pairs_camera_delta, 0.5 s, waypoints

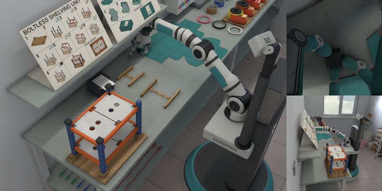R -26 -305 2330, -25 62 74, 90 43 -6, 25, tips 0 -20 132, 98 -32 141, 12 16 133, -13 17 133, -99 -32 140. Base. Camera 1417, 1 -72 -70

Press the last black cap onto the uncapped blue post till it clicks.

position x=+4 y=-7 z=-10 rotation rx=+2.5 ry=-5.0 rz=+5.2 grip=-15 thumb thumb_x=+0 thumb_y=+4 thumb_z=-3 index index_x=-7 index_y=+2 index_z=+4 middle middle_x=-3 middle_y=-3 middle_z=-3 ring ring_x=+4 ring_y=-4 ring_z=-4 little little_x=+1 little_y=+0 little_z=+1 | base forward=+0 left=+0 turn_left=+0.0
